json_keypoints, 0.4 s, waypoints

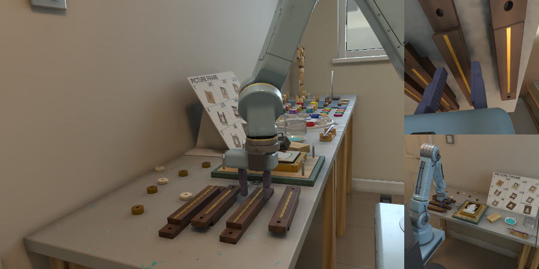R 393 47 35, -1 0 -100, -100 3 1, 38. Base. Camera 203 691 304, 44 -87 -20, -90 -43 -7
{"arm": {"points": [394.1, 46.1, 154.6, 422.3, 45.8, 34.4, 364.6, 47.3, 34.7]}, "base": [0.0, 0.0, 0.000]}

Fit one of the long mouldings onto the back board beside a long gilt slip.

{"arm": {"points": [395.6, 46.0, 147.9, 405.0, 46.2, 27.9, 385.0, 46.7, 28.0]}, "base": [0.1, -0.2, 0.000]}
